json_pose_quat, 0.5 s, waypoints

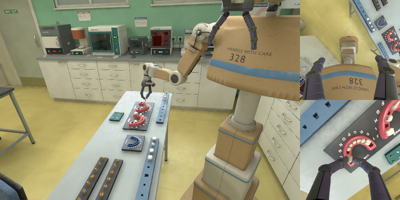R 99 -675 88, 16 -2 -99, 98 -13 16, 6, tips 0 -10 145, 0 12 146. L 281 -43 576, 0 0 -100, 0 -100 0, 126, tips 0 75 146, 0 -74 147. Base. Camera 899 184 679, -62 -63 -46, -70 71 -3
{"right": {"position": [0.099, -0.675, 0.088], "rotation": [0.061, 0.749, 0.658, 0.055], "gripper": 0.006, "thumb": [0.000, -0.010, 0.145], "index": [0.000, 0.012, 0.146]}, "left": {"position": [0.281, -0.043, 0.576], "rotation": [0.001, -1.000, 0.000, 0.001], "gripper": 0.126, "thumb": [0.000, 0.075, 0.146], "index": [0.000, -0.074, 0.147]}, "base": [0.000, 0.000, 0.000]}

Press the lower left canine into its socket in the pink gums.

{"right": {"position": [0.098, -0.673, 0.073], "rotation": [0.075, 0.762, 0.640, 0.061], "gripper": 0.000, "thumb": [0.000, 0.015, 0.130], "index": [0.000, -0.026, 0.121]}, "base": [0.000, 0.000, -0.001]}
